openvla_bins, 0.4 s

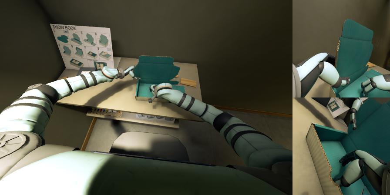R 49 -24 681, 1 47 88, -34 -83 44, 51, tips 13 8 104, 18 72 105, 3 70 105. L -34 -144 641, 82 43 38, -35 90 -27, 31, tips 13 -19 103, 17 -65 105, 3 -61 105. Base. Head 6 56. Camera 602, -1 -48 -88

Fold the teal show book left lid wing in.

128 128 128 128 128 128 162 129 129 129 129 127 128 129 129 128 129 128 128 128 128 128 52 128 128 128 128 128 128 128 128 128 128 128 128 128 128
